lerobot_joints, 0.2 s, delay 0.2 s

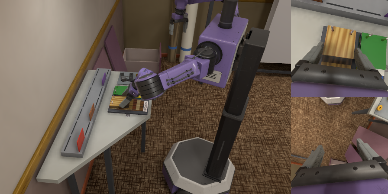R joints 156 73 35 129 75 105 -128, 383 -291 257, 0 0 -100, 62 79 0, 94. L joints 89 67 58 127 -128 -82 -52, 467 290 50, 55 23 -80, 38 -92 0, 88. Torso joints 776. Base. Camera -114 1199 935, 34 -70 -63, -89 -45 2
{"right_j1.pos": 155.5, "right_j2.pos": 73.0, "right_j3.pos": 34.7, "right_j4.pos": 129.1, "right_j5.pos": 74.6, "right_j6.pos": 105.3, "right_j7.pos": -128.0, "right_grip.pos": 100, "left_j1.pos": 88.6, "left_j2.pos": 66.7, "left_j3.pos": 58.0, "left_j4.pos": 127.5, "left_j5.pos": -128.3, "left_j6.pos": -81.7, "left_j7.pos": -52.2, "left_grip.pos": 93, "t1.pos": 775.6, "forward.pos": 0.0, "left.pos": 0.0, "turn_left.pos": 0.0}

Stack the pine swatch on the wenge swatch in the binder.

{"right_j1.pos": 155.5, "right_j2.pos": 73.0, "right_j3.pos": 34.7, "right_j4.pos": 129.1, "right_j5.pos": 74.6, "right_j6.pos": 105.3, "right_j7.pos": -128.0, "right_grip.pos": 100, "left_j1.pos": 88.5, "left_j2.pos": 66.7, "left_j3.pos": 57.9, "left_j4.pos": 127.4, "left_j5.pos": -128.5, "left_j6.pos": -81.6, "left_j7.pos": -52.2, "left_grip.pos": 100, "t1.pos": 775.6, "forward.pos": 0.2, "left.pos": 0.0, "turn_left.pos": 0.0}
